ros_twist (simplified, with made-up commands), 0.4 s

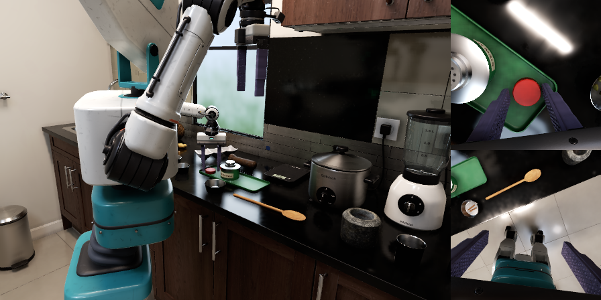R 371 30 432, 0 0 -100, 0 -100 0, 128. L 386 499 25, -1 0 -100, -97 25 1, 56. Base. Camera 45 -776 511, 29 91 -29, 95 -30 2

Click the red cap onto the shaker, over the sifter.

right_twist: {linear: {x: 0.000, y: 0.000, z: 0.000}, angular: {x: 0.00, y: 0.00, z: 0.00}}
right_gripper: {position: 0.128}
left_twist: {linear: {x: 0.001, y: 0.000, z: -0.004}, angular: {x: 0.00, y: 0.00, z: 0.00}}
left_gripper: {position: 0.016}
cmd_vel: {linear: {x: 0.000, y: 0.000}, angular: {z: 0.000}}
